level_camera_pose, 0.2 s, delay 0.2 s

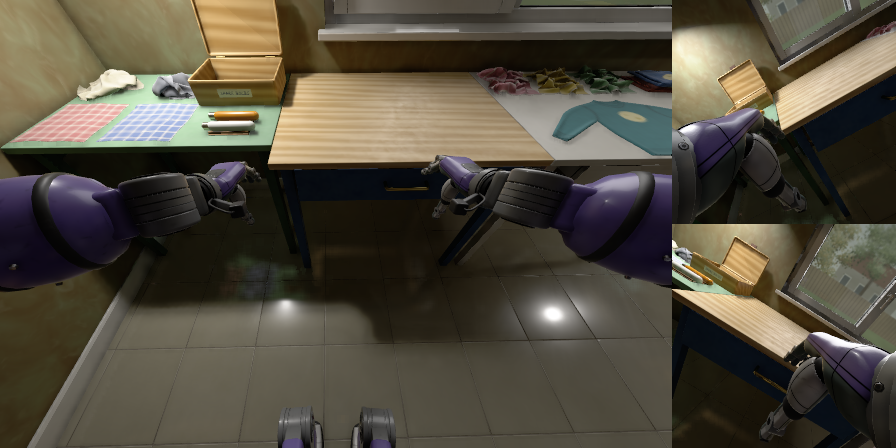R 223 368 376, -11 94 33, -6 -34 94, 96, tips 15 -11 123, 21 102 126, 4 104 125, -12 105 122. L -187 363 349, 10 95 29, 3 29 -96, 90, tips 15 6 124, 21 -99 125, 4 -99 125, -12 -99 122. Base. Head 0 53. Camera 1216, 0 79 61, 100 0 0
R556592344489594533494466594096t500500500i500500500m500500500r500500500 L453591337510595529503529404090t500500500i500500500m500500500r500500500 B500500500 E500500

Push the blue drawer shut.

done
